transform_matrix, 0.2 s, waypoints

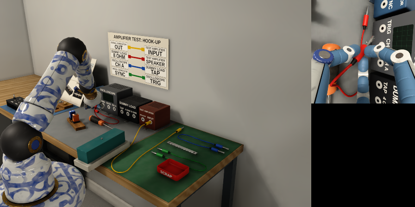R 487 545 86, 36 66 -66, 92 -13 37, 11, tips 0 -14 146, 9 5 144, -14 8 146. Base. Camera -19 -836 631, 50 79 -35, 84 -54 -1
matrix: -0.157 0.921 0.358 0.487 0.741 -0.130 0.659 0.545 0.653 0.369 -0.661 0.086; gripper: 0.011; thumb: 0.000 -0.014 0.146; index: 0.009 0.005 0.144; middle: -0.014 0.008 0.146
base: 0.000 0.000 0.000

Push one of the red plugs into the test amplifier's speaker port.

matrix: -0.023 0.886 0.463 0.485 0.761 -0.285 0.582 0.514 0.648 0.366 -0.668 0.094; gripper: 0.000; thumb: 0.000 -0.010 0.144; index: 0.008 0.004 0.144; middle: -0.008 0.003 0.143
